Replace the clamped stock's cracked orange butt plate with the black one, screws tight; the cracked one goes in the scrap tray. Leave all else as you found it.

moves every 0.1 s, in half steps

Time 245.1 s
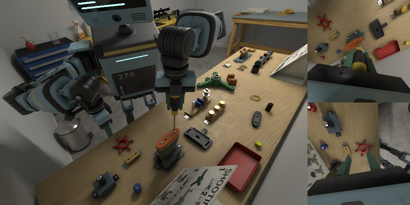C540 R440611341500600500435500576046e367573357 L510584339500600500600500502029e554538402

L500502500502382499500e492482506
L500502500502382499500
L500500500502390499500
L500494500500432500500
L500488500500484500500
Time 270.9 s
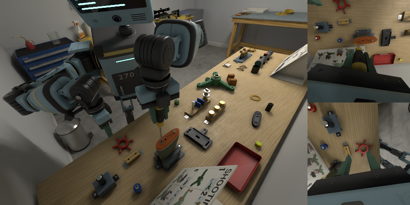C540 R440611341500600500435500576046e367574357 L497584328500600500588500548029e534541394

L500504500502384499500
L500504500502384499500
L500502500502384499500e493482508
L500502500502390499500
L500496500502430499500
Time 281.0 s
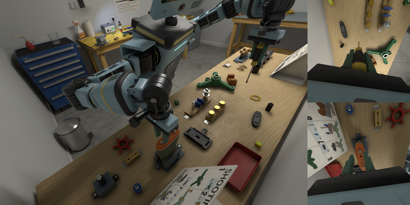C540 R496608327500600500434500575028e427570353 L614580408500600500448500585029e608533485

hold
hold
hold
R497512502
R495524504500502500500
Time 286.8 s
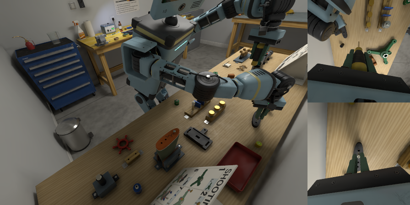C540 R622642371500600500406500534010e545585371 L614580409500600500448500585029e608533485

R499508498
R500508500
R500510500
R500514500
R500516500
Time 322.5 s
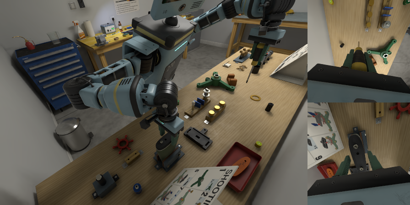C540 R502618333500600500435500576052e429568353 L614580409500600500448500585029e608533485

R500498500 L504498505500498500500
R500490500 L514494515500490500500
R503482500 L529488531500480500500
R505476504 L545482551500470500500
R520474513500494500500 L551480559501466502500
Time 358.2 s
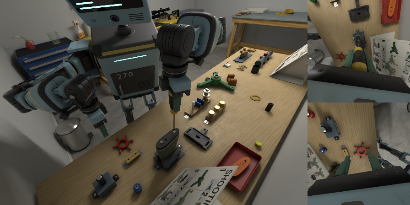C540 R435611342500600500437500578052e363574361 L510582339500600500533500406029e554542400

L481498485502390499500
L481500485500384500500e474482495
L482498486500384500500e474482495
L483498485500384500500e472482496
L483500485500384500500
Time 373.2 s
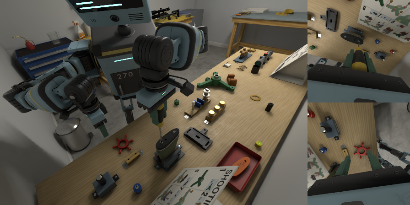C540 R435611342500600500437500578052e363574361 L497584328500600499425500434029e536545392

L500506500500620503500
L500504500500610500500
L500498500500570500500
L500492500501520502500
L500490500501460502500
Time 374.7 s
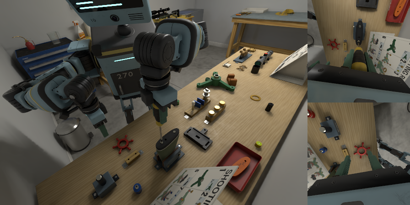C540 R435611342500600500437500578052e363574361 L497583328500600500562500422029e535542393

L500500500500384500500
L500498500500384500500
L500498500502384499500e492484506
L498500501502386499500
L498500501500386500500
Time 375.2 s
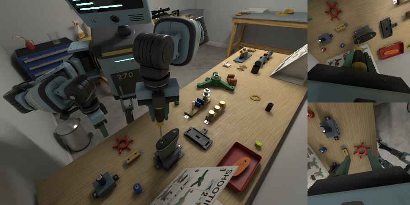C540 R435611342500600500437500578052e363574361 L497583328500600500599500517029e535540394

L498498501500386500500
L501500502501384502500
L500500500503384500500
L500500500503384500500
L497506500502384499500
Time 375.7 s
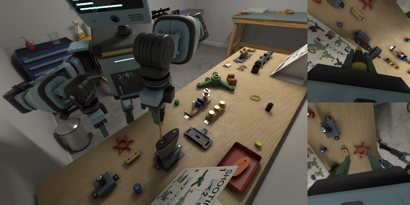C540 R435611342500600500437500578052e363574361 L497583328500600500532500595029e534537395

L500512500500392500500
L500510500500432500500
hold
hold
hold
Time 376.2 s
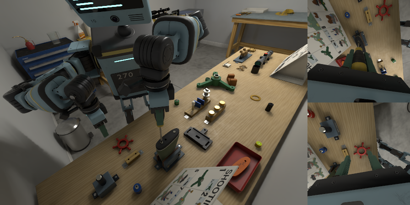C540 R435611342500600500437500578052e363574361 L497584328500600500492500600029e534536395

L500504500500548500500
L500504500500596500500e502504499
L500504500500614500500
L500504500500616500500
L502504499500616500500
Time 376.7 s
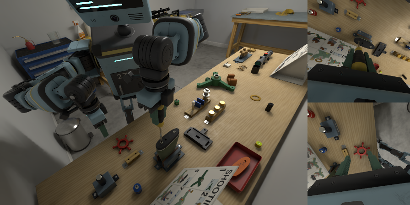C540 R435611342500600500437500578052e363574361 L496584328500600500571500571029e534537395

L503504500498618501500
L503506500498616501500
L502506499500616500500
L500506497500618500500
L502506499500616500500
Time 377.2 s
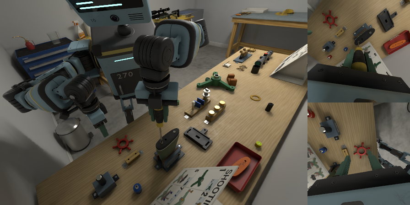C540 R435611342500600500437500578052e363574361 L497584328500600500596500472029e535541393

L502506499498616501500
L502506499498618501500
L500506497498618501500
L500506497500616500500
L499506498500616500500
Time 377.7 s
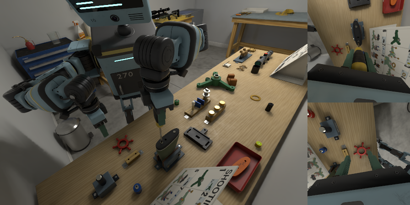C540 R435611342500600500437500578052e363574361 L497584327500600500521500402029e536544392

L499506498498616501500e506506501
L500506500498618501500
L500506500498616501500
L499506498500616500500
L499506498501616502500
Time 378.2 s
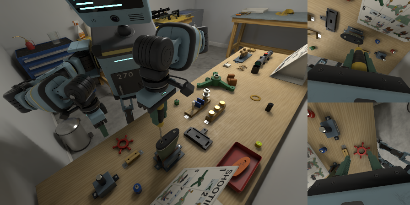C540 R435611342500600500437500578052e363574361 L497584327501600500425500434029e536546392

L500506500501616502500
L500504500498610501500
L500498500500570500500
L500492500501518502500
L500490500501458502500
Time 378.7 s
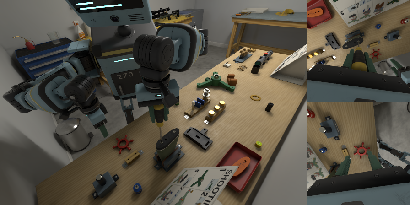C540 R435611342500600500437500578052e363574361 L496583327500600500401500485029e536547391

L500494500500410500500
L500498500502388499500e496486505
L500500500502386499500
L500498500500386500500
L500504500500384500500
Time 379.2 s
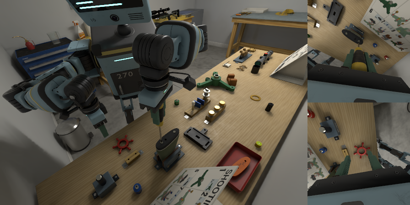C540 R435611342500600500437500578052e363574361 L496583327500600500461500408029e536544392

L502498499500384500500
L503498500501384502500
L501498502500386500500
L500500500502386499500
L500500500503384500500
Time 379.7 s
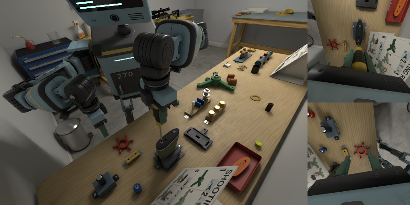C540 R435611342500600500437500578052e363574361 L497583327500600500562500422029e535543393

Re502500499 L500500500500384500500e498486504
L500500500500386500500
L500498503500384500500
L498498501502384499500
L500500500503384500500
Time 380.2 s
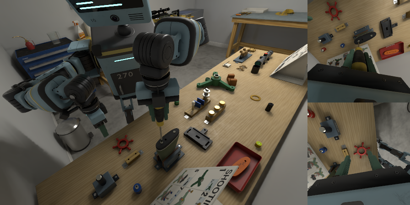C540 R435611342500600500437500578052e363574361 L497583328500600500599500517029e535540394

L500500500500386500500
L500500500500384500500
L498500501502384499500e492486506
L498500501503384500500
L497506500500384500500
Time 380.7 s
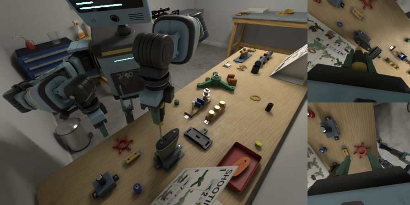C540 R435611342500600500437500578052e363574361 L497583328500600500532500595029e534537395

L499512498500394500500
L500508500501432502500
L500506500
hold
hold
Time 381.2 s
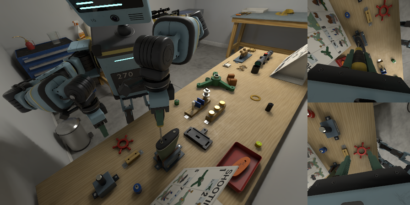C540 R435611342500600500437500578052e363574361 L497584328500600500491500600029e534536395

L500506500500548500500
L500508500500596500500
L500508500500616500500
L502508499500618500500e504512495
L502508499500618500500e504508499
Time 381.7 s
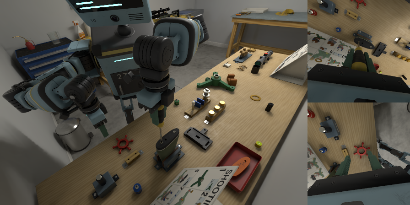C540 R435611342500600500437500578052e363574361 L497584328500600500570500571029e535538394

L502508499500618500500
L502508499500618500500
L502508499498618501500
L502508499498618501500
L502508499498618501500
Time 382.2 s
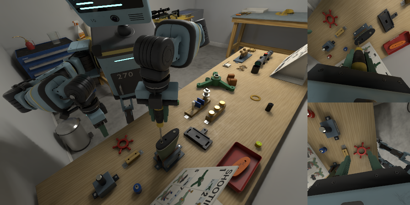C540 R435611342500600500437500578052e363574361 L497584328500600500596500473029e536541393

L500508497500620500500
L500508497500618500500
L500508497498618501500
L502508499498618501500
L500508497498618501500
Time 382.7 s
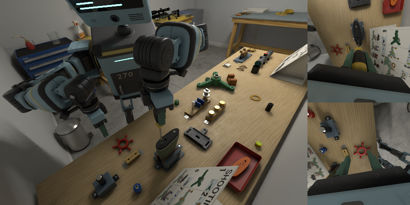C540 R435611342500600500437500578052e363574361 L497584328500600500522500402029e536544392

L500508497498618501500
L499508498498618501500e504504499
L499508498498618501500
L499508498500618500500
L499508498500620500500
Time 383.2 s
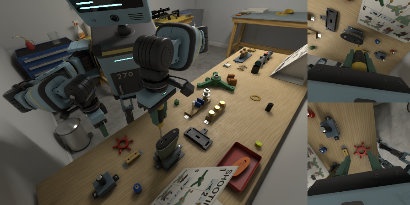C540 R435611342500600500437500578052e363574361 L497584327501600500425500434029e536545392

L499508498501620502500
L500508500501610502500
L500500500501570502500
L500492500501520502500
L500490500501458502500
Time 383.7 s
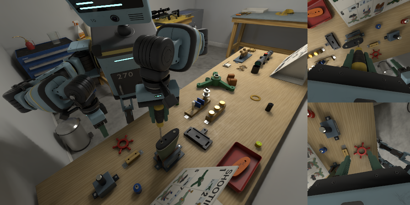C540 R435611342500600500437500578052e363574361 L496584327500600500401500485029e536547391

L501494502500410500500
L501500502500390500500
L502500499502386499500
L502498499502386499500
L500498500500384500500e501486504
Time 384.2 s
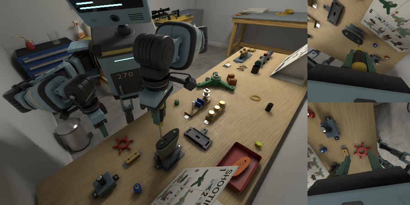C540 R435611342500600500437500578052e363574361 L497583327500600500461500408029e536545392

L500500500500384500500
L500500500500384500500
L500500500500386500500
L500500500501386502500
L500500500501384502500
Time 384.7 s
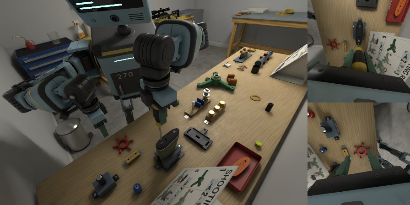C540 R435611342500600500437500578052e363574361 L497583327500600500553500415029e536543393

L501500502502384499500
L500500503502384499500
L498498501500384500500e495484504
L500498500500386500500
L500500500503386500500
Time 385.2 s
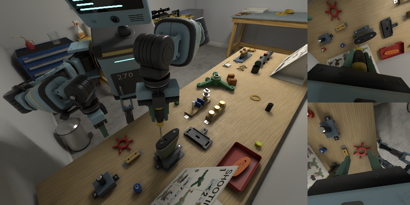C540 R435611342500600500437500578052e363575361 L497583328500600500599500517029e535540394

L498498501503384500500
L498500501502384499500
L498500501500386500500
L500500500500386500500
L500506500502384499500
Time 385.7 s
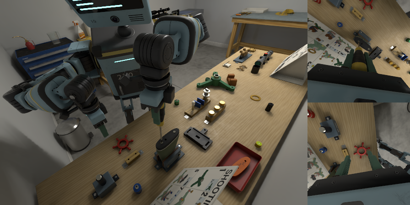C540 R435611342500600500437500578052e363574361 L497583328500600500532500595029e534537395

L499512498502392499500e491490502
L497510500500432500500e495488504
L500506500
L500504500500496500500
hold
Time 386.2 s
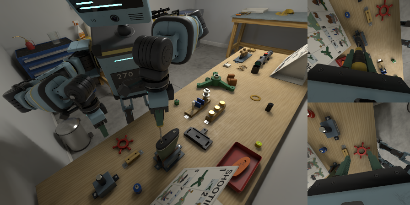C540 R435611342500600500437500578052e363574361 L496585328500600500491500600029e533535395

hold
L500506500500550500500
L500506500500596500500
L502508499500614500500
L502508499501618502500
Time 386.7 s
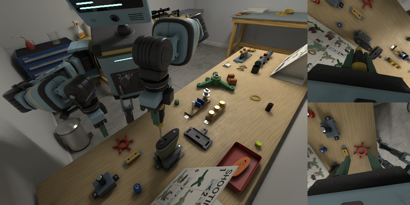C540 R435611342500600500437500578052e363574361 L496585328501600500554500584029e534537395

L502508499501618502500
L503508500498618501500
L503508500498618501500
L502508499500618500500
L500508497500618500500
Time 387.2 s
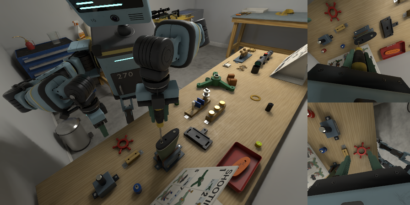C540 R435611342500600500437500578052e363574361 L497585328500600500600500493029e536541393

L500508497500618500500
L502508499498618501500e508510497
L502508499498618501500e506506498
L500508497498620501500
L500508497500614500500
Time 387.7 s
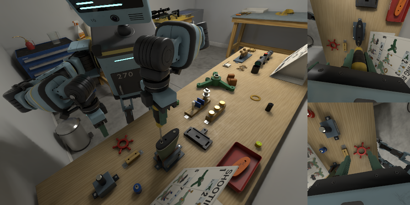C540 R435611342500600500437500578052e363574361 L497585328500600500544500410029e536543393

L500508497500588500500
L500500500500474500500
hold
hold
hold
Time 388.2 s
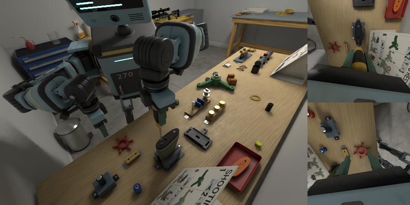C540 R435611342500600500437500578052e363574361 L497585328501600500545500410029e536543392

hold
L500500497501510502500
R500502500 L502498496501520502500
L500494497498516501500
L500488500
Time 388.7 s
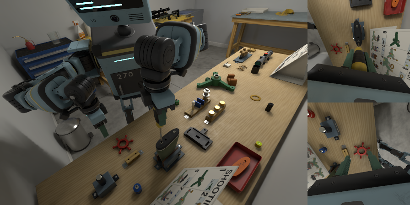C540 R435611342500600500437500578052e363574361 L497584327500600500536500407029e536544392

L500486500
L500488500
L498482501501504502500
L492476503498514504500
L479476511494534512500
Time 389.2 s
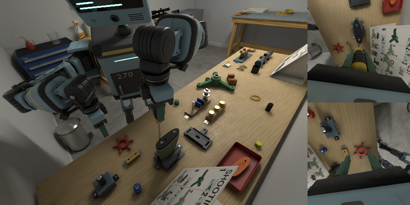C540 R435611342500600500437500578052e363574361 L496579328497600499529500404029e535542393

R503498500502500499500 L467480520489554519500
R510486500503504490500 L463494524483568523500
R520470497507510480500 L457506526477576525500
R536448495516516465500 L455514527474578525500
R551428491523520452500 L454514528470578523500e549532508
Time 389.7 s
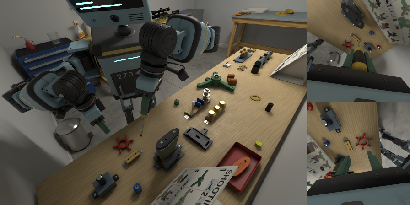C540 R441603341520598508445505583052e362574361 L484579335473596490466480408029e548547395

R555418490527522446500 L452514527464576522500
R557414492530522444500 L454512528460576520500
R558412493531522446500 L455510527456572519500
R557418492532520450500 L458510524457564516500
R556444497527514459500e510514497 L469508519464548512500
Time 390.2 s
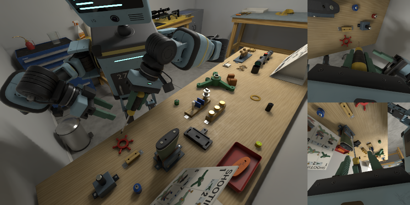C540 R456581339565572523464503593052e362577361 L472582342448583482426445460029e559558397

R554478504519508473500 L480506513475532507500
R553510513509504485500 L489502506487516503500
R549532515504502495500 L497502502
R538532514 L500500500
R525524509500500500460
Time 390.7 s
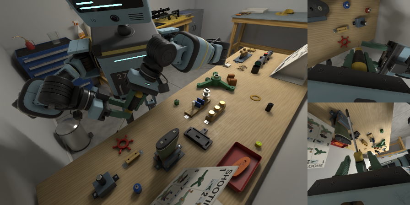C540 R468585342572564526467500594052e367581360 L471583343444581480424441473029e560561398

R511512504499500498460
R502504503499500498460
R498500501500500500467
hold
hold
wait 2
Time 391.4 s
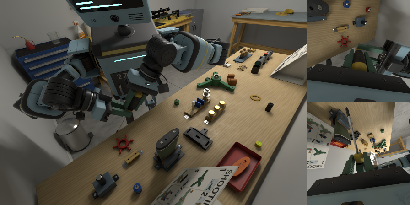C540 R469585342572564525467500594026e367582360 L470583343444581481424441473029e560561398

L502500499500500500527
hold
R500500500
hold
hold
hold
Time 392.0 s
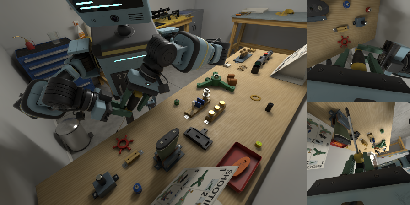C540 R469586342572564526467500594026e367582360 L471583343444581481424441473056e560561398

L504494502
L514482505
R489508499497500502500 L530456510
R470524493492498509500 L552424518
R441548485486494518500 L557416522
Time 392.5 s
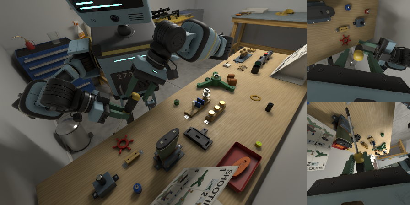C540 R464589341569568523466502594026e365582361 L479571346444581481424441473056e564558400

R411570475482490526500 L546432517
R391586470479488531500 L527460509
R384588471478486534500 L511482504
R385586472480486536500e452496527 L501498502
R387586471480486536500e455496527
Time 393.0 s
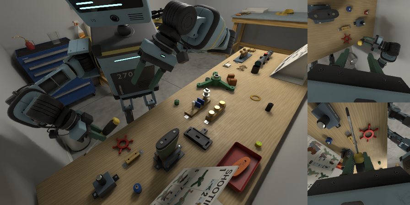C540 R435612334543589515453507588026e353583367 L484563347444581481424441472056e567554403

R386586469480484536500e460500526
R384588471481484537500e464504525
R384586471482484536500
R388588473484484535500
R403590476486486531500
